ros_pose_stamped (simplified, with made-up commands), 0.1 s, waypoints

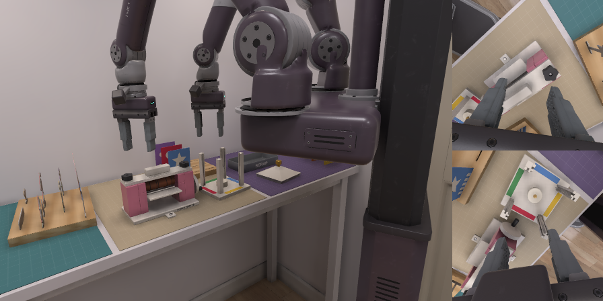R 362 -57 197, -1 -1 -100, -92 -38 1, 55. L 431 165 202, 0 0 -100, 96 30 0, 55. Base. Camera -137 676 388, 50 -82 -27, -86 -51 -3
right_pose: {position: {x: 0.3619, y: -0.0569, z: 0.1975}, orientation: {x: 0.831, y: -0.556, z: -0.001, w: 0.004}}
right_gripper: {position: 0.0550}
left_pose: {position: {x: 0.4307, y: 0.1646, z: 0.2020}, orientation: {x: -0.594, y: -0.805, z: 0.002, w: 0.000}}
left_gripper: {position: 0.0550}
base: {forward: 0.0000, left: 0.0000, turn_left: 0.000}

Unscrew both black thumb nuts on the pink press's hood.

right_pose: {position: {x: 0.3776, y: -0.0246, z: 0.1827}, orientation: {x: 0.694, y: -0.720, z: -0.003, w: 0.000}}
right_gripper: {position: 0.0460}
left_pose: {position: {x: 0.4461, y: 0.1715, z: 0.1850}, orientation: {x: -0.762, y: -0.647, z: -0.002, w: -0.003}}
left_gripper: {position: 0.0460}
base: {forward: 0.0004, left: -0.0001, turn_left: 0.000}
